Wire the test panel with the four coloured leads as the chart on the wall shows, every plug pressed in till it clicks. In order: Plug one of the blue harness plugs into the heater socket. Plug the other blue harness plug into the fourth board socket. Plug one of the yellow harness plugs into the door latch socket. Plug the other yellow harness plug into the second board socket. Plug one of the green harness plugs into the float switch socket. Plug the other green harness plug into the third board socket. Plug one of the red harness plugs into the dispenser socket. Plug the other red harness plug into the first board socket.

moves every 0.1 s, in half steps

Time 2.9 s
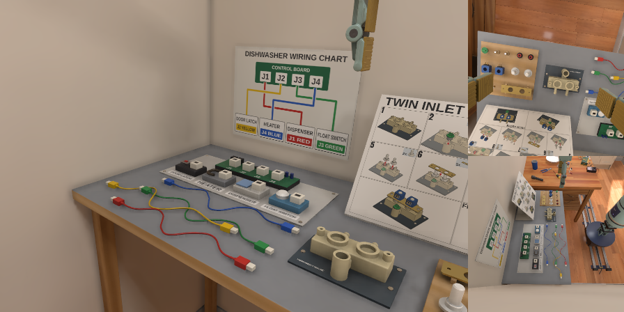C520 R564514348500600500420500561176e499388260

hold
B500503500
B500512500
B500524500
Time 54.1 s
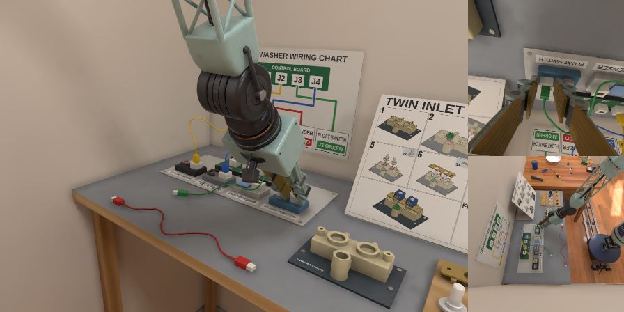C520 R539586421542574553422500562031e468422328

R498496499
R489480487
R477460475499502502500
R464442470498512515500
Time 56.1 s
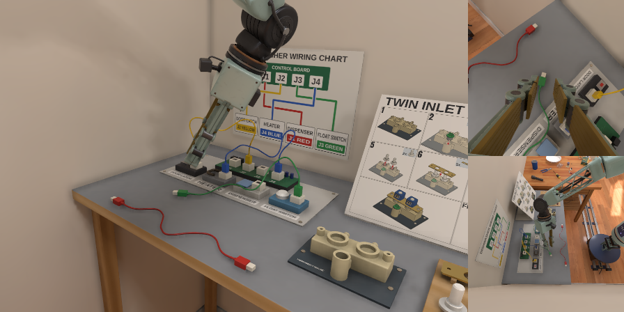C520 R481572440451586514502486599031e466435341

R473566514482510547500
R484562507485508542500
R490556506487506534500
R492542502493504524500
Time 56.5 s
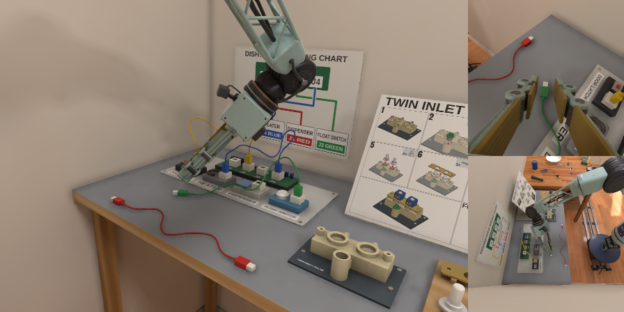C520 R478584442432573506509500600031e477462350

R492530502
R496514500
hold
R500502500
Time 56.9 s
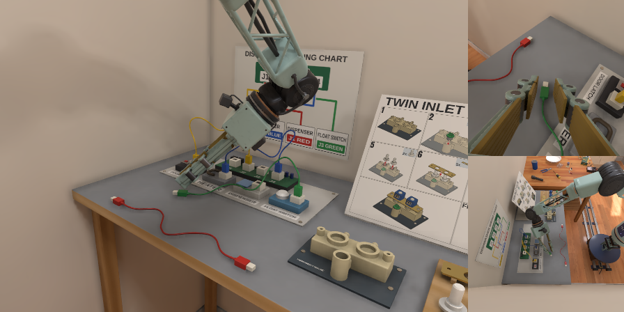C520 R477586442430571507510500600031e479467352

hold
hold
hold
R496516500
R491530499500502500500
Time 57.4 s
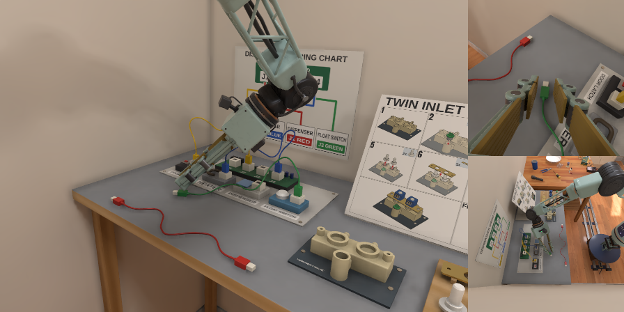C520 R476589442430571507510500600031e479468352

R491534499
R496522500
R500512500
hold
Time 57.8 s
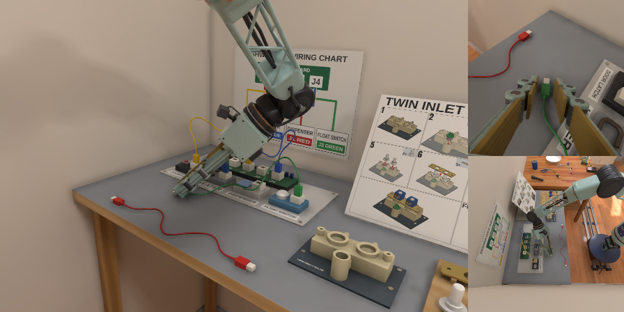C520 R476593442429570508511500599031e479470353

hold
R500498500498502499469
hold
R499500502500500500500
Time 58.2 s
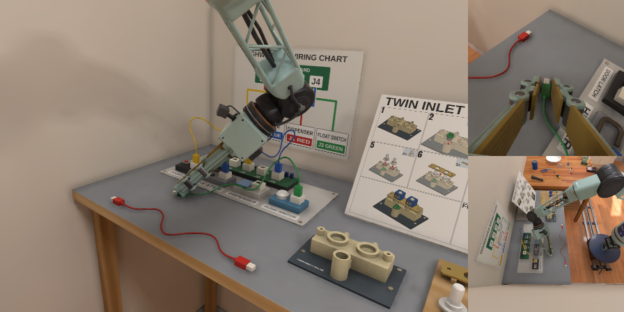C520 R476592442430571508511500599016e479470352

hold
R500502500
hold
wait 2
R499474497506498494500
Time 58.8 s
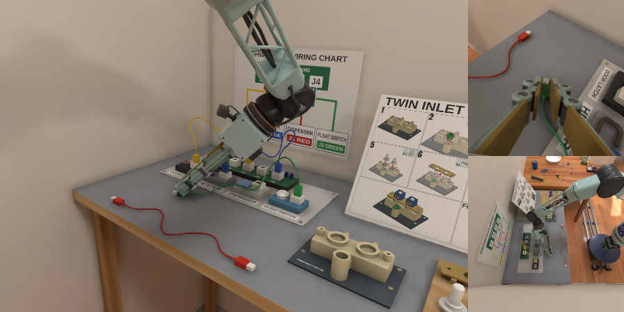C520 R476593442430571508511500599015e479470353

R502448497513498489500
R515432495524498479500
R528436495530498471500
R540444491533494466500
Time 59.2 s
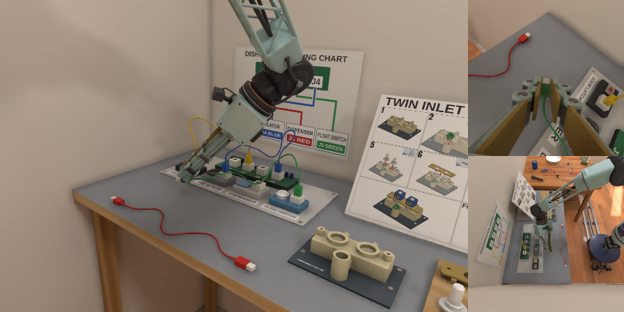C520 R478581441438576519509483598015e475450345

R553452492533494459500
R560462493531494455500
R561468494527492453500
R562474501524490451500
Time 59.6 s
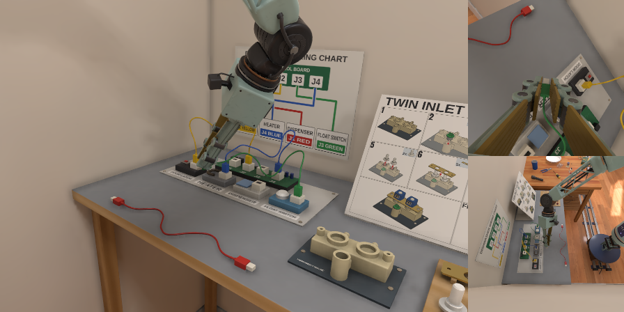C520 R490573439460584536495458591015e470429334

R560480507521490452500
R557484517519488451500
R554488527516488449500
R549492535514486448500
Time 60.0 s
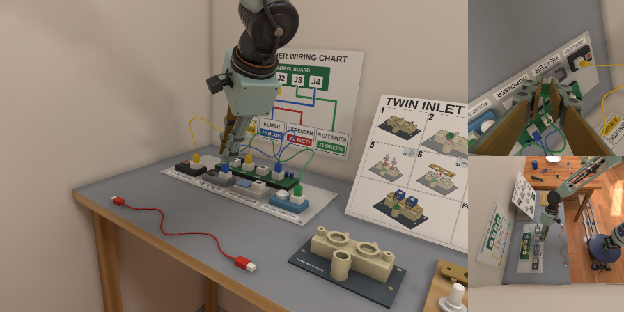C520 R503569442484587547471451582015e465419329

R546496540512486447500
R545502547510486446500
R540502551508486447500
R538506554506486446500
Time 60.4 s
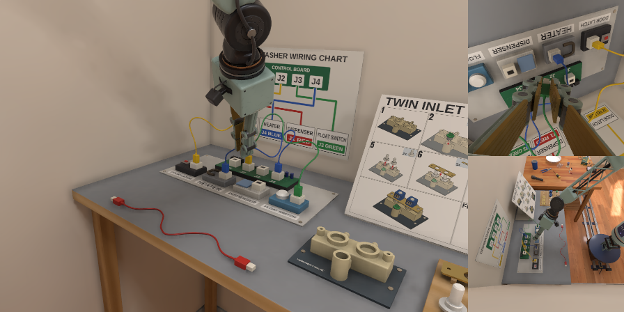C520 R513569451509585553445460573015e459418332

R536508553505486447500
R535514551504486449500
R532520549501488454500
R526524543499490458500
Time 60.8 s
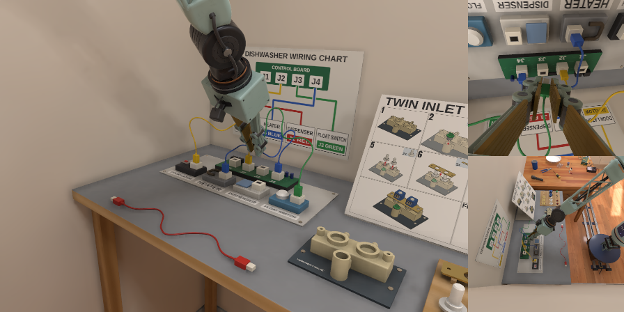C520 R520572461530577556426481565015e454424339

R513536529494492462500
R506536522493494468500
R500534507497498482500
R498522503
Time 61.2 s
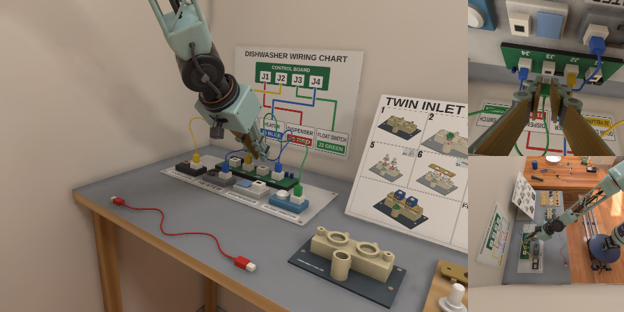C520 R523578465543571555421500562015e451431347

R496510502
hold
hold
R499508502
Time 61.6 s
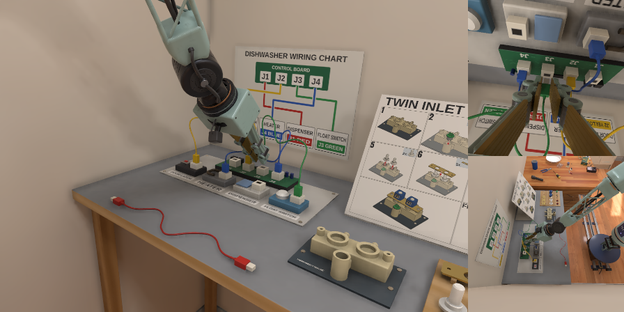C520 R522580465543571556421500562015e451432347

R499516502
R499518502
R500516500
R500514500
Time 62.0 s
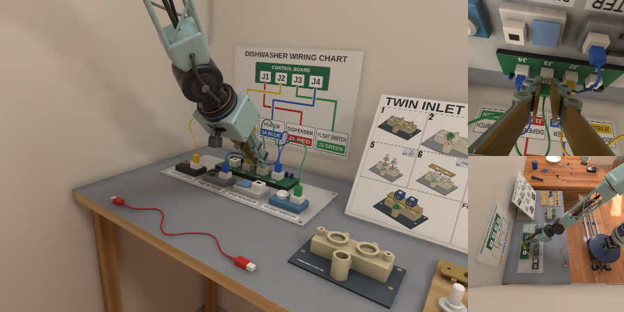C520 R522583465543571556421500562015e452434348

R500516500
R500520500
R500524500
R500526500
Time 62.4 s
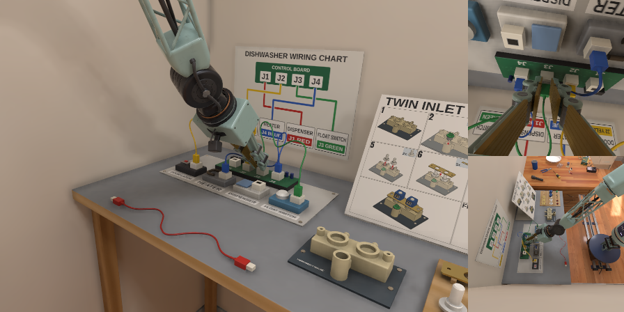C520 R522585465544570556421500562015e452435349

R500530500
R500524500
hold
R500522500
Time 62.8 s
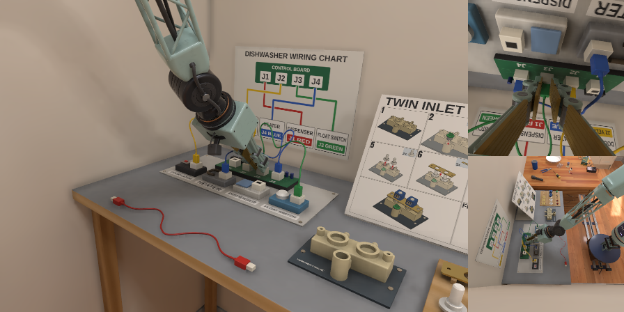C520 R522586465545569556421500562015e452436350

hold
hold
R500512500
R500504500496500502515
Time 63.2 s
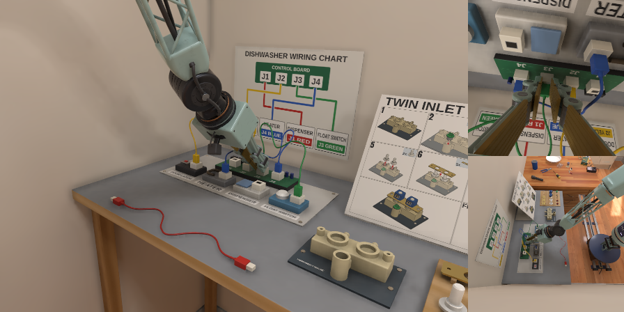C520 R522586465545570556421500562015e452436350

hold
hold
R500500500
R498494496
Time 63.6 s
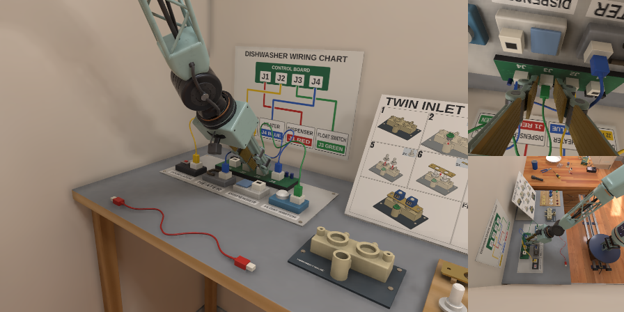C520 R522586465544571555422501562031e452436350

R487480486
R478462471499496502500
R465434452492482502500
R462424438483468502500
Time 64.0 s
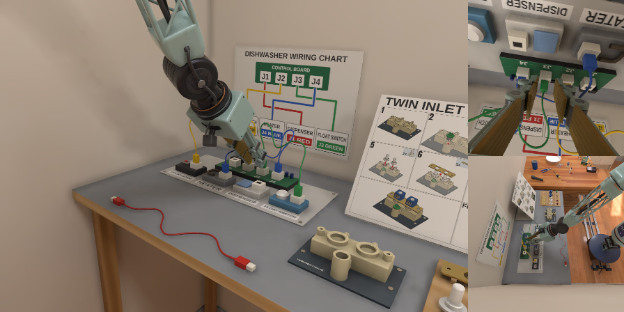C520 R518579460541572556418501558031e450427344

R464424435478464501500
R466436439476466502500
R470448436474468501500
R476456421472466500500
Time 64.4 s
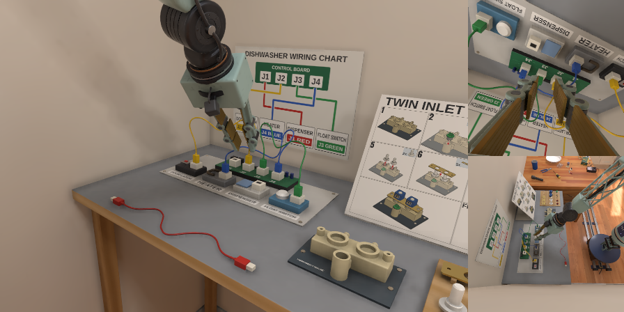C520 R510564447529579554407510535031e448410330

R480466407466466499500
R485484401463466497500
R492498398459468495500
R496506399455468495500
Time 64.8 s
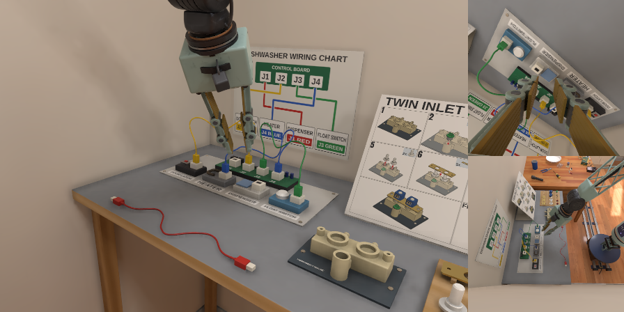C520 R507560426521589540402519508031e447401320

R494506402453470494500
R494508406452472491500
R492508410453472489500
R492508414454472487500
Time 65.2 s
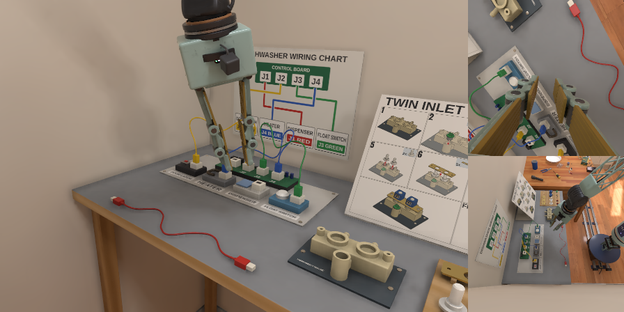C520 R506561406521596516405524480031e445399318

R493508417452474486500
R492510422452474484500
R492512426452474484500
R493520429452476484500
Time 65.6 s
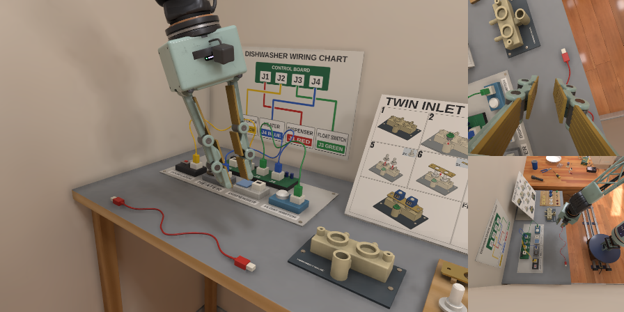C520 R504563390530595492414523454031e441399321

R496530435452478484500
R500544449450478483500
R503554458450476483500
R506566473453476482500
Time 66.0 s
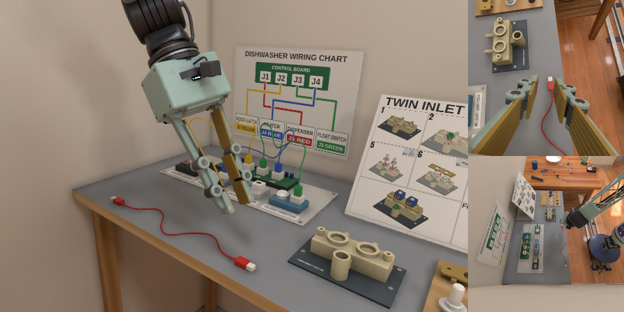C520 R505571378543585469426514434031e438409333

R507570483454476483500
R507564492461478484500
R506552494470482485500
R503536495483490490500
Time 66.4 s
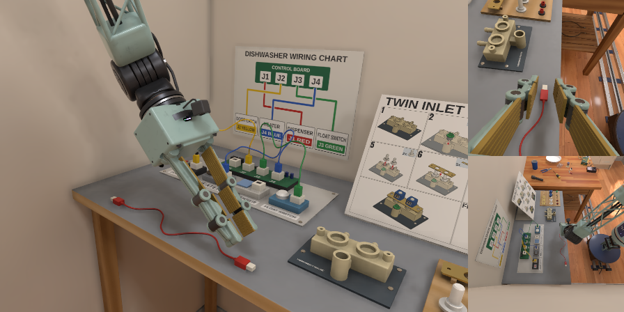C520 R506583375557570456438501421031e436427350

R502524497
R501512498
R500504500
hold
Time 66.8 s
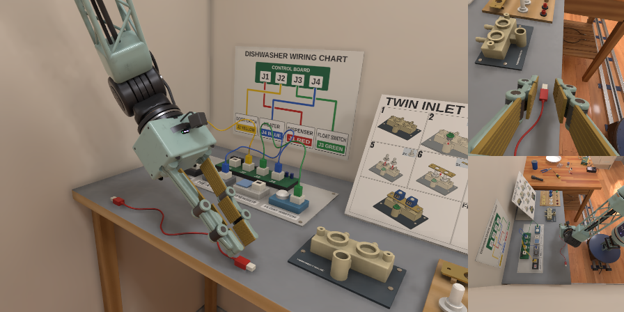C520 R507587375559567455439500421031e436430353

hold
R503516499498500499500
R505532499
R504534498
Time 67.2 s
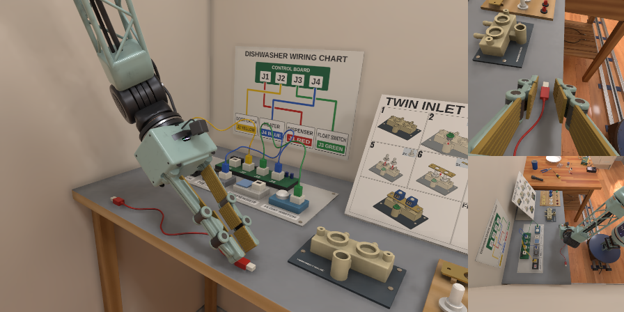C520 R508591375559567454439499421031e437433354

R501522498501500498500
R500510500
hold
hold
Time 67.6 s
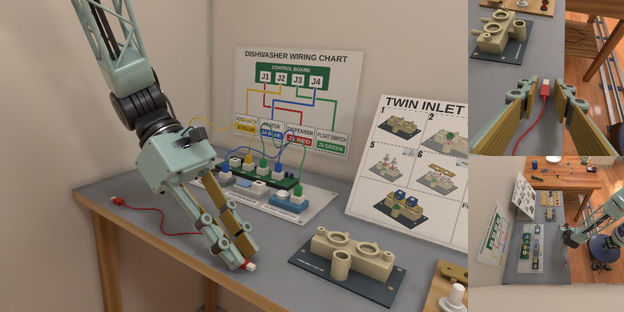C520 R508593375560566455439500421031e437436356

R500500500502500501469
hold
hold
hold
